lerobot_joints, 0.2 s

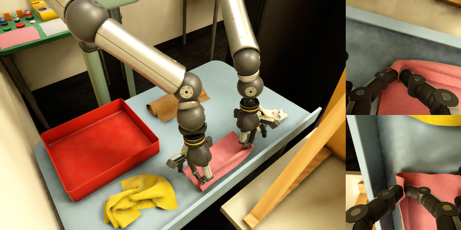R joints 81 -1 -125 40 -49 7 -39, 721 -85 54, 26 -1 -97, -97 0 -26, 0, tips 0 -9 144, 23 77 145, 0 8 146, -23 78 145. L joints 81 7 -125 44 -47 8 -122, 714 148 39, 23 0 -97, 18 -98 4, 0, tips 0 4 145, 23 -77 145, 0 -11 149, -23 -78 145. Torso joints 820. Base. Camera 984 -375 714, -58 41 -70, 60 80 -2
{"right_j1.pos": 80.7, "right_j2.pos": -0.5, "right_j3.pos": -125.2, "right_j4.pos": 39.8, "right_j5.pos": -48.9, "right_j6.pos": 7.4, "right_j7.pos": -39.1, "right_grip.pos": 0, "right_thumb_x.pos": 0.0, "right_thumb_y.pos": -8.8, "right_thumb_z.pos": 144.4, "right_index_x.pos": 23.0, "right_index_y.pos": 77.4, "right_index_z.pos": 144.7, "right_middle_x.pos": 0.0, "right_middle_y.pos": 7.6, "right_middle_z.pos": 146.0, "right_ring_x.pos": -23.0, "right_ring_y.pos": 78.0, "right_ring_z.pos": 144.9, "left_j1.pos": 80.5, "left_j2.pos": 7.1, "left_j3.pos": -125.2, "left_j4.pos": 44.1, "left_j5.pos": -47.0, "left_j6.pos": 8.2, "left_j7.pos": -121.6, "left_grip.pos": 0, "left_thumb_x.pos": 0.0, "left_thumb_y.pos": 4.1, "left_thumb_z.pos": 144.6, "left_index_x.pos": 23.0, "left_index_y.pos": -77.4, "left_index_z.pos": 145.1, "left_middle_x.pos": 0.0, "left_middle_y.pos": -10.9, "left_middle_z.pos": 149.0, "left_ring_x.pos": -23.0, "left_ring_y.pos": -77.8, "left_ring_z.pos": 145.0, "t1.pos": 819.8, "forward.pos": 0.0, "left.pos": 0.0, "turn_left.pos": 0.0}

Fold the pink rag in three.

{"right_j1.pos": 79.7, "right_j2.pos": -1.2, "right_j3.pos": -125.4, "right_j4.pos": 38.1, "right_j5.pos": -50.4, "right_j6.pos": 10.1, "right_j7.pos": -39.8, "right_grip.pos": 0, "right_thumb_x.pos": 0.0, "right_thumb_y.pos": 0.0, "right_thumb_z.pos": 140.3, "right_index_x.pos": 23.0, "right_index_y.pos": 78.1, "right_index_z.pos": 144.4, "right_middle_x.pos": 0.0, "right_middle_y.pos": -5.5, "right_middle_z.pos": 140.0, "right_ring_x.pos": -23.0, "right_ring_y.pos": 78.1, "right_ring_z.pos": 144.8, "left_j1.pos": 80.6, "left_j2.pos": 7.3, "left_j3.pos": -125.1, "left_j4.pos": 45.4, "left_j5.pos": -48.5, "left_j6.pos": 8.7, "left_j7.pos": -122.7, "left_grip.pos": 0, "left_thumb_x.pos": 0.0, "left_thumb_y.pos": -6.0, "left_thumb_z.pos": 139.8, "left_index_x.pos": 23.0, "left_index_y.pos": -77.3, "left_index_z.pos": 145.1, "left_middle_x.pos": 0.0, "left_middle_y.pos": 9.9, "left_middle_z.pos": 139.0, "left_ring_x.pos": -23.0, "left_ring_y.pos": -77.5, "left_ring_z.pos": 145.1, "t1.pos": 819.9, "forward.pos": 0.1, "left.pos": -0.1, "turn_left.pos": 0.0}
